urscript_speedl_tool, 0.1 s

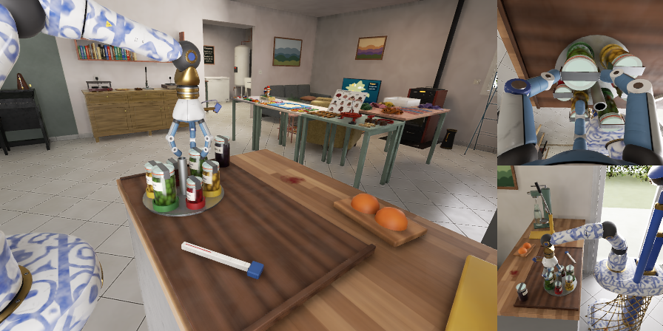R -162 237 689, 0 100 0, 11 0 -99, 65, tips 0 -42 147, 36 21 147, -33 19 146. Base. Camera 366, 1 38 93, 100 -3 0

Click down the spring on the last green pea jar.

speedl(in_tool([0.000, -0.001, -0.014, 0.00, 0.00, 0.00]), a=5)
rq_move(139)
set_thumb([0.000, -0.018, 0.000])
set_index([0.010, 0.010, 0.000])
set_middle([0.000, 0.000, 0.000])
set_base([0.000, 0.000, 0.00])
